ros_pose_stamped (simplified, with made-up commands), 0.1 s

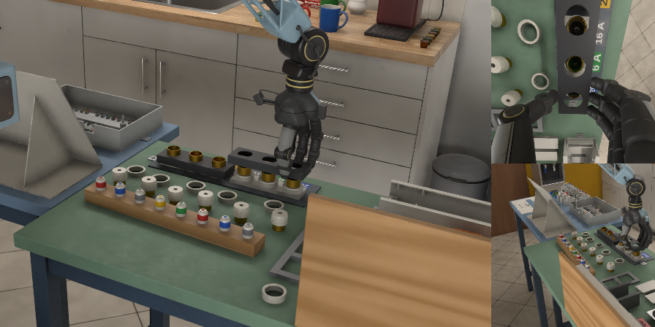R 878 -184 84, 1 0 -100, 100 9 1, 52, tips 0 -38 176, 30 37 178, 0 38 178, -30 38 178. Camera -410 -792 742, 79 45 -43, 51 -86 5
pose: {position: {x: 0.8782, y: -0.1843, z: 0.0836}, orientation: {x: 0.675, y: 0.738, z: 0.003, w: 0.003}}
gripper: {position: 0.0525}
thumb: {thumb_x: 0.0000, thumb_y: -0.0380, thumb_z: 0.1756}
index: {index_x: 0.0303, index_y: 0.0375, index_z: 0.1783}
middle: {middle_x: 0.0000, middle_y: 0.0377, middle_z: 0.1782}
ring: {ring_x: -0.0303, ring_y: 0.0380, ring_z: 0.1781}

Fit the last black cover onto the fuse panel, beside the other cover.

pose: {position: {x: 0.8802, y: -0.1844, z: 0.0798}, orientation: {x: 0.671, y: 0.741, z: 0.005, w: 0.006}}
gripper: {position: 0.0375}
thumb: {thumb_x: 0.0000, thumb_y: -0.0286, thumb_z: 0.1733}
index: {index_x: 0.0303, index_y: 0.0315, index_z: 0.1773}
middle: {middle_x: 0.0000, middle_y: 0.0318, middle_z: 0.1772}
ring: {ring_x: -0.0303, ring_y: 0.0320, ring_z: 0.1771}
